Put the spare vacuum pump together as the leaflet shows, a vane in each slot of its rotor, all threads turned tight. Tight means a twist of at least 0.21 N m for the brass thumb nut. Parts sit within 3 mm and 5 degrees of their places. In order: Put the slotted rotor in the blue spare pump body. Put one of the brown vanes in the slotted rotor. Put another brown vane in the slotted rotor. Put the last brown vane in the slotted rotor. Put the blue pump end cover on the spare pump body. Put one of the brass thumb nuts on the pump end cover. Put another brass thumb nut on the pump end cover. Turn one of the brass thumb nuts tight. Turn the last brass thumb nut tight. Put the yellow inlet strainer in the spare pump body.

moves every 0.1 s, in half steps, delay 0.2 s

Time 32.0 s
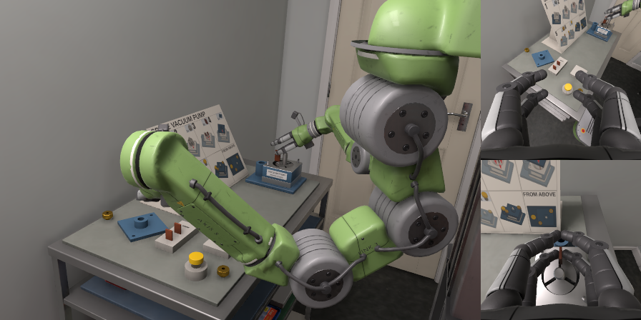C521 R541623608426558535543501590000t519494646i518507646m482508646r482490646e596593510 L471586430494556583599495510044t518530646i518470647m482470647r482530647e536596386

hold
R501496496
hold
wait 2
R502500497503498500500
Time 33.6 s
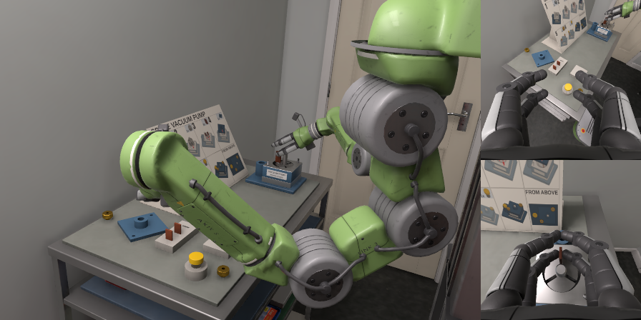C521 R541624607425557534541500591000t519494646i518507646m482508646r482490646e596594509 L471586430494556583599495510044t518530646i518470647m482470647r482530647e536596386

R501512498
R501518498498500499500
R502522497498500496500
R502522497498500496500
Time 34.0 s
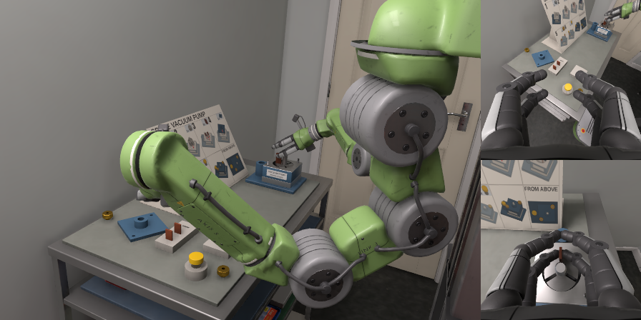C521 R542627607426558533541500591000t519494646i518507646m482508646r482490646e596594509 L471586430494556583599495510044t518530646i518470647m482470647r482530647e536596386

R502520497498500496500
hold
hold
hold
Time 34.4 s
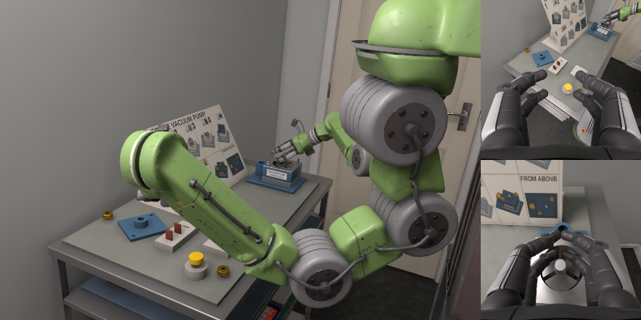C521 R542631607427560533541500591000t519494646i518507646m482508646r482490646e596594509 L471586430494556583599495510044t518530646i518470647m482470647r482530647e536596386

Rm500496498
R501500498t500499500i500499500m500498499r500502499
Rt500495501i500504501m500503500r500498500
Rt500492501i500507501m500506500r500495500
Rt500493500m500506500
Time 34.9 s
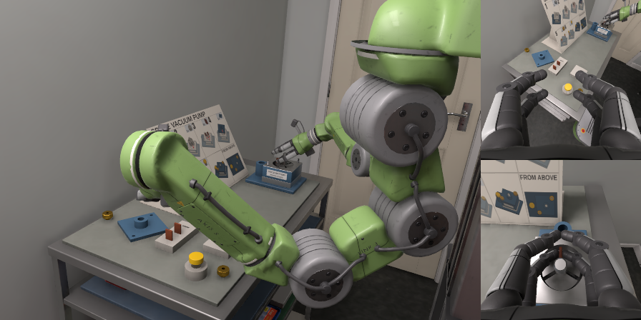C521 R542631607427560533541500591000t519494646i518508646m482509646r482490646e596595509 L471586430494556583599495510044t518530646i518470647m482470647r482530647e536596386

hold
hold
hold
hold
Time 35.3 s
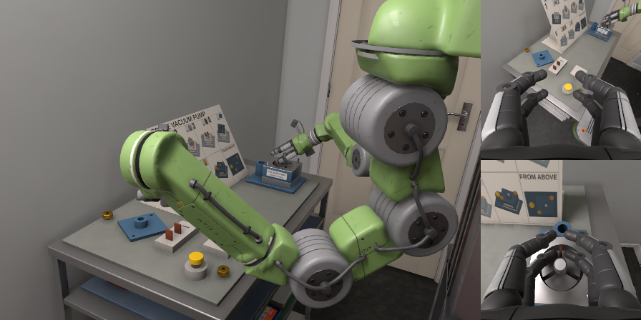C521 R542631607427560533541500591012t519486646i518514647m482515646r482486646e596594509 L471586430494556583599495510044t518530646i518470647m482470647r482530647e536596386

R501478498
R501460498
R502446497
R500444497504498495500t500497500i500503500m500503500r500497500
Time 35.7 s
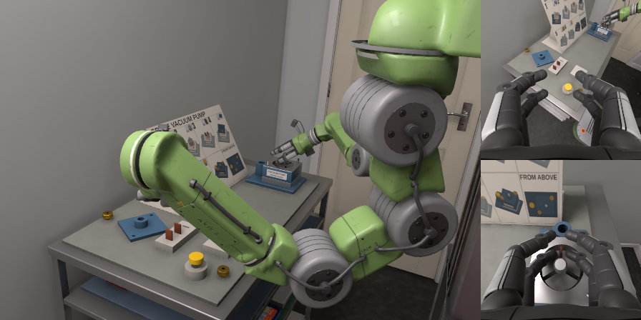C521 R542627607427560533541500591012t519486646i518514647m482515646r482486646e596593510 L471586430494556583599495510044t518530646i518470647m482470647r482530647e536596386

R496454502516486472500t500491500i500509500m500508500r500491500
R490474507529472447500t500487500i500513500m500513500r500487500
R485488511535458432500
R479494515534448423500
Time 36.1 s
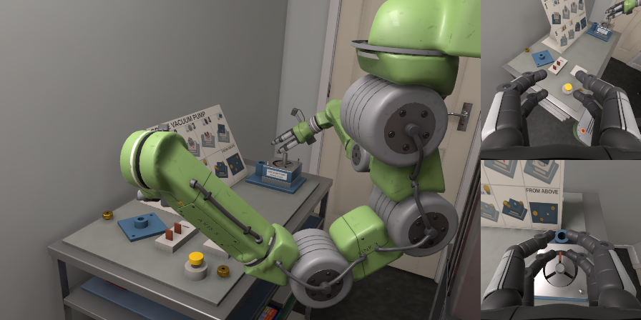C521 R542619607434567533534488593022t519480646i518519647m482519646r482481647e594589512 L471585430494556583599495510044t518530646i518470647m482470647r482530647e536596386

R480498517529442420500
R480502517522438419500
R481504516513436421500
R482504514505434422500
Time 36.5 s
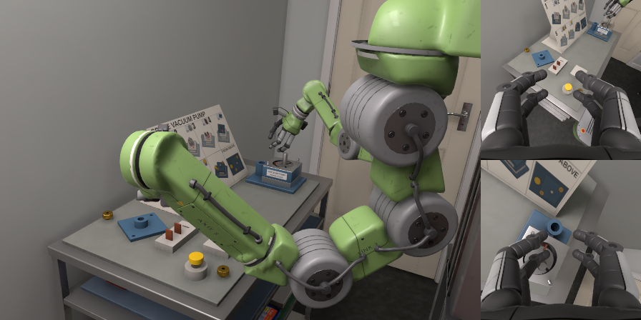C521 R538619611465588531483461590039t519472646i518527647m482528646r482473647e583582522 L470586430494556583599495510044t518530646i518470647m482470647r482530647e536596386

R482506514497434426500
R482510511489436430500
R487512508485442439500
R492514504485454452500
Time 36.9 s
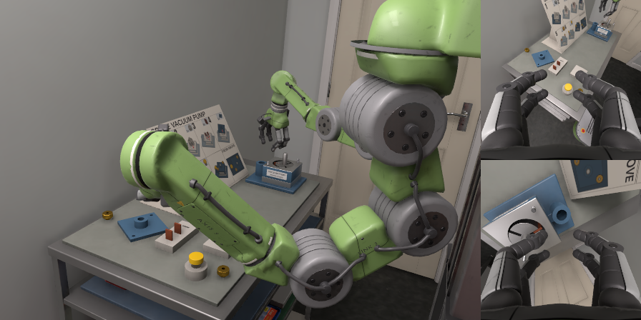C521 R535622614508597524423491563039t519472646i518528647m482528646r482472647e568571533 L471586430494556583599495510044t518530646i518470647m482470647r482530647e536596386

R498524499492474474500
R501532496
R502534497500500500500
R501526498
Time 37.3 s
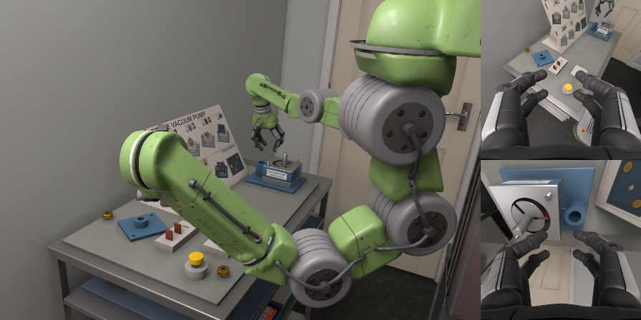C521 R534627615525595520411514544039t519472646i518528647m482528646r482472647e561566537 L470586430494556583599495510044t518530646i518470647m482470647r482530647e536596386

R501516498
hold
hold
hold
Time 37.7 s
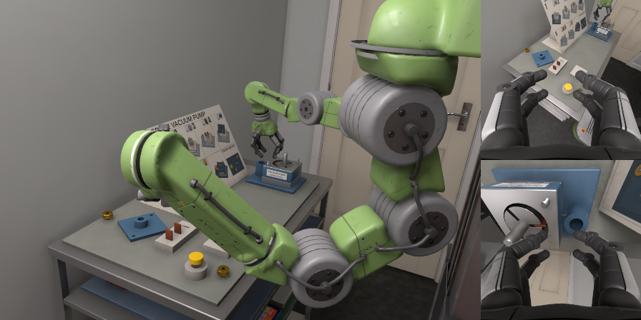C521 R534631615525595520411514544039t519472646i518528647m482528646r482472647e560567537 L471586430494556583599495510044t518530646i518470647m482470647r482530647e536596386

R502500497
R502504497
R502508497
R501508498
